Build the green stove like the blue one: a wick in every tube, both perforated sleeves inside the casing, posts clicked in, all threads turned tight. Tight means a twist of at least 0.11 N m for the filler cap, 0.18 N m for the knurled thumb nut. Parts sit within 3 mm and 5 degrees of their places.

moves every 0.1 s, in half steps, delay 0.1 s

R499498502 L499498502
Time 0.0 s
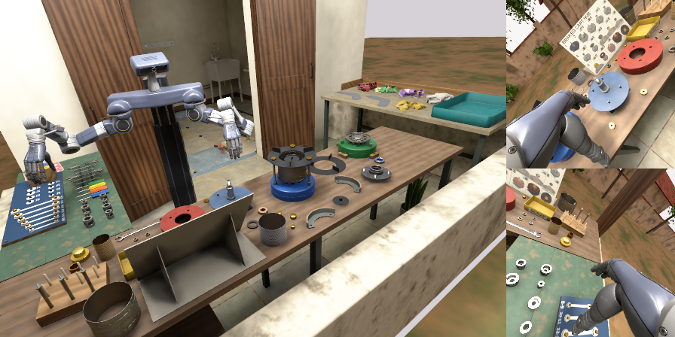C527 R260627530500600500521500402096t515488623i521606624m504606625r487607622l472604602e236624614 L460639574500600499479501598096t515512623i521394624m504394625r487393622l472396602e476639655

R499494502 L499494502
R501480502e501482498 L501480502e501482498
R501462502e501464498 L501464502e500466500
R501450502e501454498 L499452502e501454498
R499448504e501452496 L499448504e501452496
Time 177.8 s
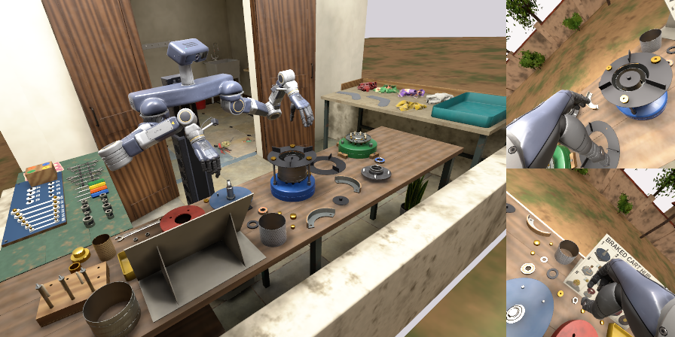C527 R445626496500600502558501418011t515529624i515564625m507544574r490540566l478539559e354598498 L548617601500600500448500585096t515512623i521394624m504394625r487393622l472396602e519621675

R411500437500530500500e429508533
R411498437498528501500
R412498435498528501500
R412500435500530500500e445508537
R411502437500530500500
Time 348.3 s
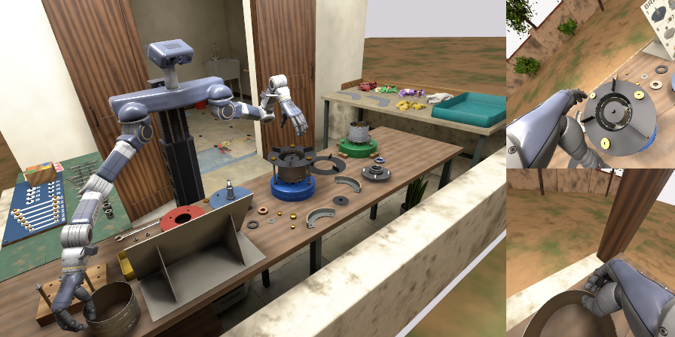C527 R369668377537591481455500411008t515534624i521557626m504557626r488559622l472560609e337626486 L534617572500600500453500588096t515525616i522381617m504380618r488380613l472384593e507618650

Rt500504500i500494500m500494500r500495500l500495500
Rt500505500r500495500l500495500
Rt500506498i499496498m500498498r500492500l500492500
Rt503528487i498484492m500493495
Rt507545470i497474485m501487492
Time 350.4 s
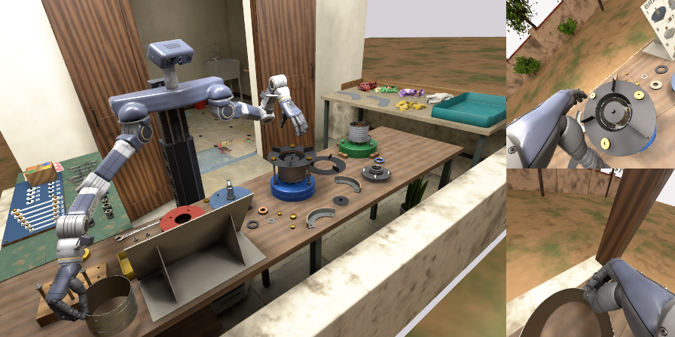C527 R370655377537591480455499411000t516541623i521551626m504550625r487545620l472549609e335621484 L534617571500600500453500588096t515525616i522381617m504380618r488380613l472384593e507618650

R500394508502500499500e492448483
R502390507e496442482
R502392507e500442484
R504392507e507442483
R502392507e510440484
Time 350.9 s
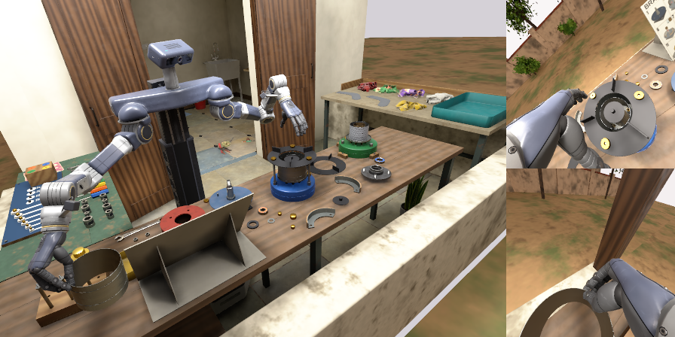C527 R370627378537591481455500411000t517541623i521551626m504550625r487544620l472549609e334607480 L534617571500600500453500588096t515525616i522381617m504380618r488380613l472384593e507618650

R502392507t506549460r501497499e512434485
R502392509
R505392514
R510398523
R526426548
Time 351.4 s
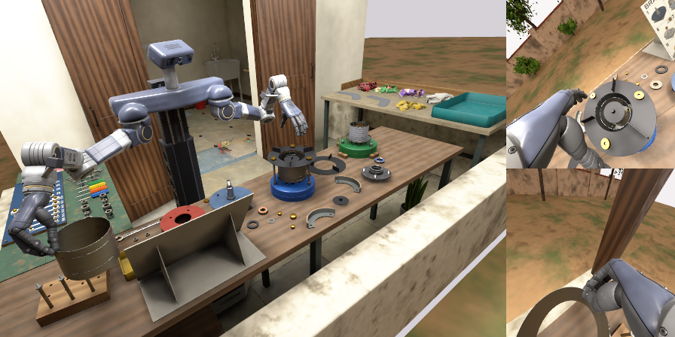C527 R371599380537591481455500411000t519541623i521552626m504549624r488543620l472549609e337590478 L534617571500600500453500588096t515525616i522381617m504380618r488380613l472384593e508618650

R540456575t504549461i496464476r501499499e481496507
R547482587e472514513
R547494589e477516510
R540500575e486514507
R529500555e493510502
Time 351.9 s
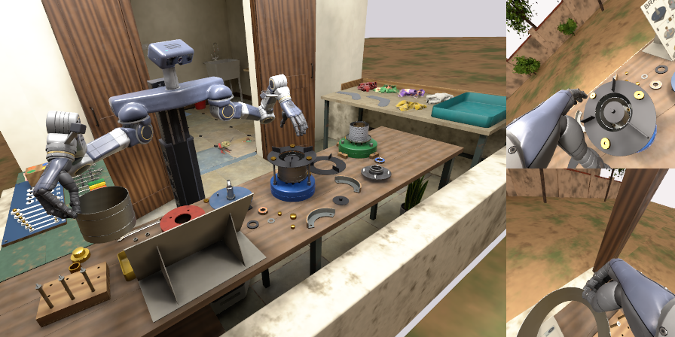C527 R383590400537591480455499411000t518541623i521551626m504549624r489543620l472548609e332592480 L534617572500600500453500588096t515525616i522381617m504380618r488380613l472384593e507618650

R516500531e498504501
R505498512
R499500504
Rt503549461r500499500
hold
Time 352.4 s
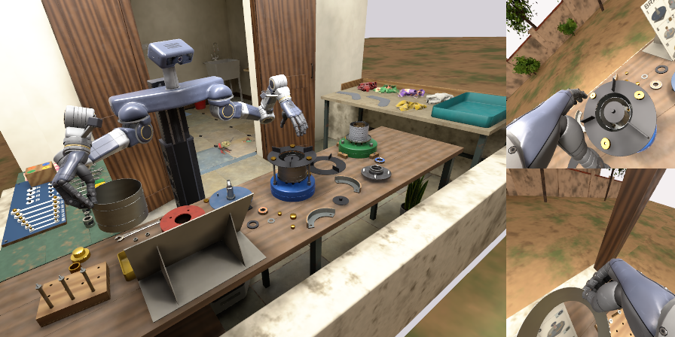C527 R386591406537591481455500411000t518541623i521551626m504549624r489543620l472548609e331593480 L534617571500600500453500588096t515525616i522381617m504380618r488380613l472384593e507618650

hold
hold
hold
hold
R499498504
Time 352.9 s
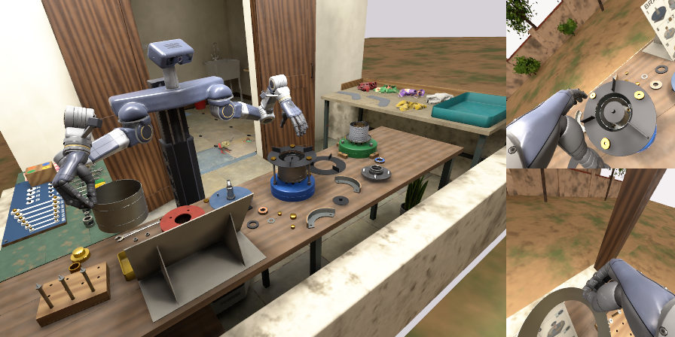C527 R386591406537591481455500411000t518541623i521551626m504549624r488544620l472548609e331593480 L534617572500600500453500588096t515525616i522381617m504380618r488380613l472384593e507618650

hold
Rt502549461
hold
B500501500
B497506500
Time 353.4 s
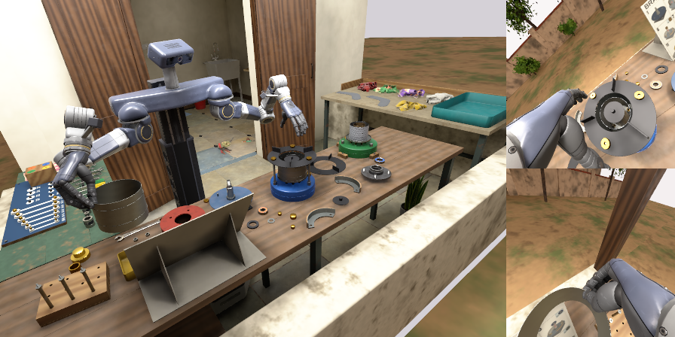C527 R386591406537591481455500411000t518541623i521551626m504549625r488544620l472548609e331593480 L534617572500600500453500588096t515525616i522381617m504380618r488380613l472384593e507618650

B493516500
B487527500
B483538500
B479546500
Rt502549462i496463475r500499499 B476553500
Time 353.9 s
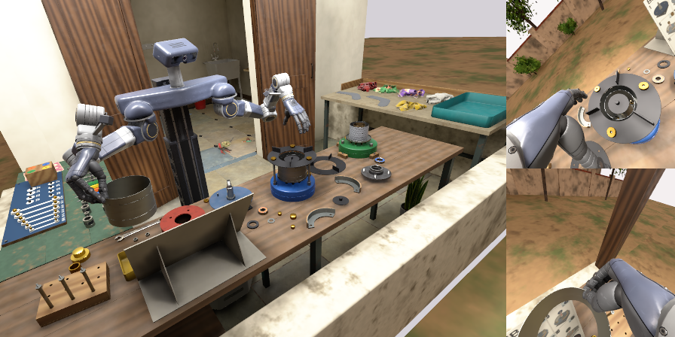C527 R393591418538591481455500411000t518541623i521551626m504549625r488544620l472548609e341593495 L541617584500600500453500588096t515525616i522381617m504380618r488380613l472384593e517618665

B473557500
B473558500
R498498501 B474557500
B475554500
B477550500
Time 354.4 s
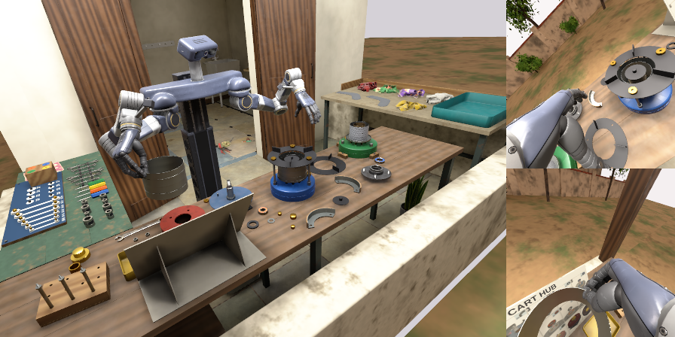C527 R412591447537591481455500411000t517541623i521551626m504550625r488544620l472548609e359593524 L560617613500600500453500588096t515525616i522381617m504380618r488380613l472384593e535618693

B481542500
B485533500
B489523500
B494512500
B499505500
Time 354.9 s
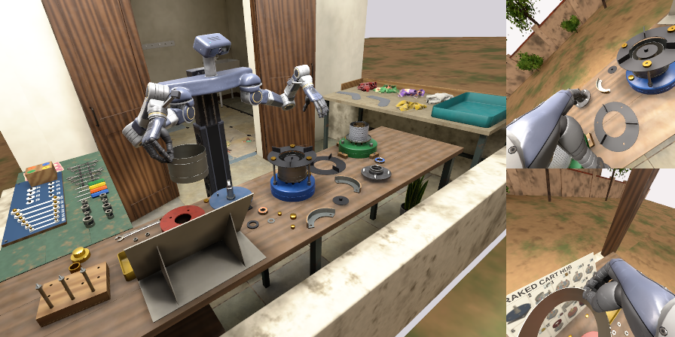C527 R424590465537591481455500411000t517541623i521551626m504549625r488544620l472548609e368593539 L572617631500600500453500588096t515525616i522381617m504380618r488380613l472384593e545618708

B503508500
B505517500
Rt501549462r500499500 B506527500
B507536501
B509544501
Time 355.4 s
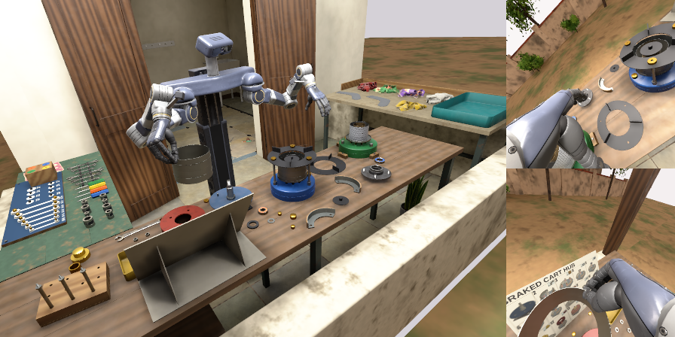C527 R431592466538591481455500411000t517541623i521551626m504550625r488544621l472548609e379593543 L579617632500600500453500588096t515525616i522381617m504380618r488380613l472384593e555618712

B511550501
B512555500
B513559500
B514563500
B515565501
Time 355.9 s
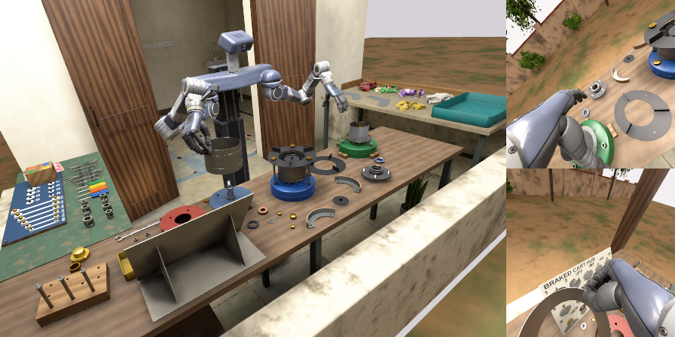C527 R460591477538591481455500411000t517541623i521551626m504550625r488544621l472548609e409593554 L607617644500600500452500588096t515525616i522381617m504380618r488380613l472384593e584618723

B515567501
B515567500
B515567500
B514564500
B513561501
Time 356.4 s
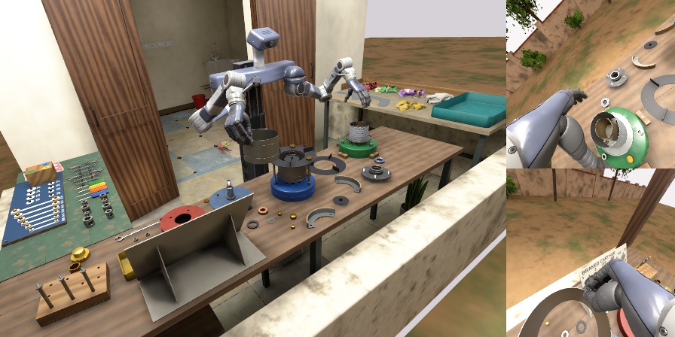C527 R496591491537591481455500411000t517541623i521551626m504550625r488544621l472548609e443593566 L643617657500600500452500588096t515525616i522381617m504380618r488380613l472384593e619618737

Ri495463474r501499500 B513556501
B512550501
B510544500
B508537500
B506529500
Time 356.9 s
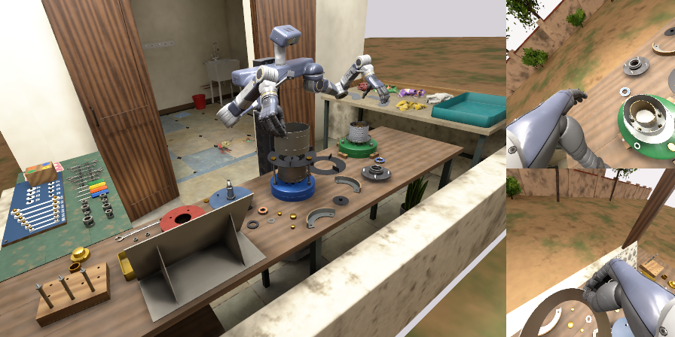C527 R523591501537591481455500411000t517541623i521551626m504550625r488545621l472548609e469593576 L670617668500600500452500588096t515525616i522381617m504380618r488380613l472384593e644618746

B504520500
B503512500
hold
hold
L496498499
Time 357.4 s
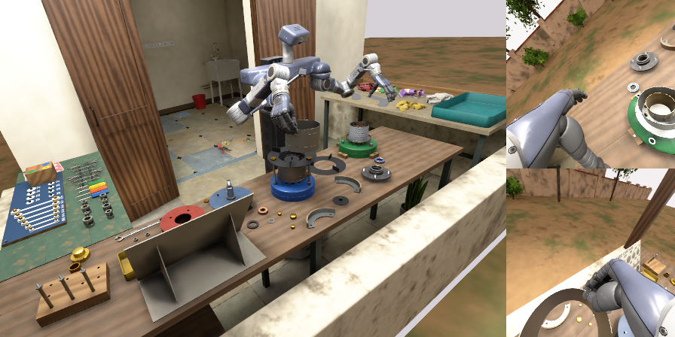C527 R530591504537591481455500411000t517541623i521551626m504550625r488545621l472548609e475593578 L677617670500600500452500588096t515525616i522381617m504380618r488380613l472384593e650618748

hold
hold
hold
hold
hold
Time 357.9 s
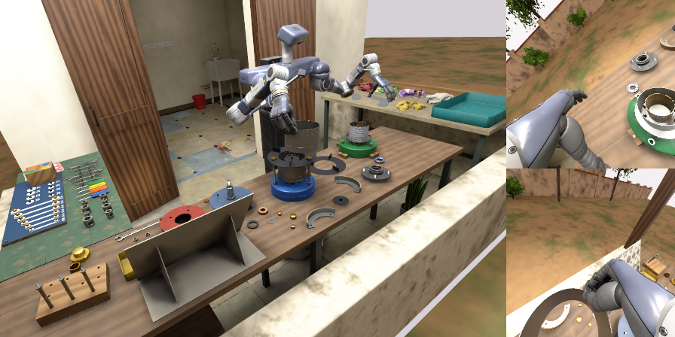C527 R530591504537591481455500410000t517541623i521551626m504550625r488545621l472548609e475593578 L677617670500600500452500588096t515525616i522381617m504380618r488380613l472384593e650618748

hold
R518502526502496499500
R541508548502492499500
R559512565502488499500
R567514576504488499500e512512495
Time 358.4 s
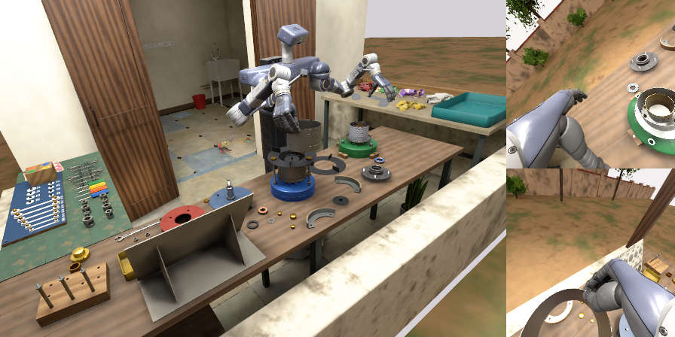C527 R536592510538591483459501409000t517541623i521551626m504550625r488545621l472548609e476595577 L677617670500600500452500588096t515525616i522381617m504380618r488380613l472384593e650618748

R570516581504486499500e514506493
R569516583504486499500
R572516581504486499500
R572514581504486499500e528492489
R570512581504486499500e510460494
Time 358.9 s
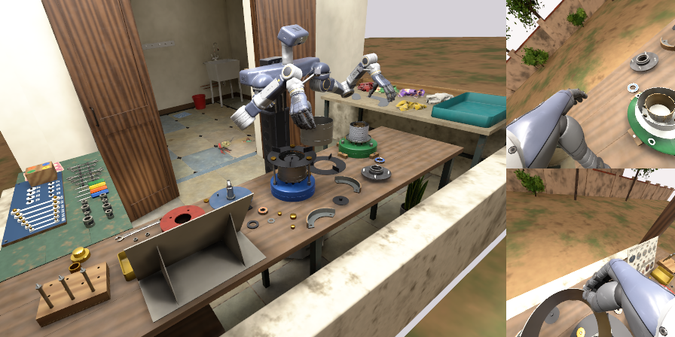C527 R556597532540591491471503404000t517541623i521551625m504550625r488545621l472548609e482597575 L677617670500600500452500588096t515525616i522381617m504380618r488380613l472384593e650618748

R570508581504486499500e516450494
R570506581504486499500e529454491
R572504581504486499500e540456490
R572500581504486499500e546452491
R572498581504486499500e552452493
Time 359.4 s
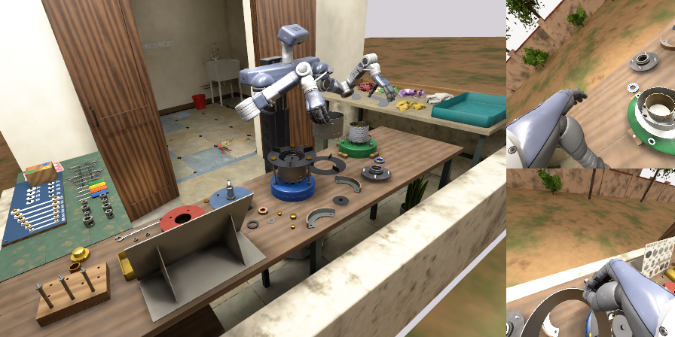C527 R575600554541591498483505402000t517541623i521551625m504550625r488545621l472548609e489584573 L677617670500600500452500588096t515525616i522381617m504380618r488380613l472384593e650618748

R570496581504486499500e562466492
R570496581505486497500e572480492
R570498581505486497500e580484496
R570498581504486499500e583488499
R570498581504486499500e585486506
